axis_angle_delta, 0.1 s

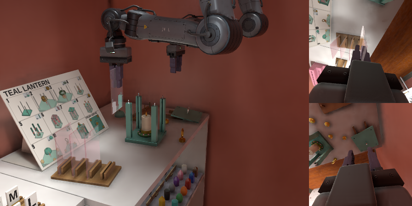R 280 -289 245, 0 0 -100, -16 -99 0, 40. L 305 226 285, 0 1 -100, -99 -15 0, 8. Base. Camera -208 1074 522, 39 -87 -30, -91 -40 0

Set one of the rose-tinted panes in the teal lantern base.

right position: 0.0 0.0 0.0
left position: 1.4 -6.1 0.1; rotation: -0.49 0.00 -0.87 1.2; gripper: 0.0
base: 0.0 0.0 0.0
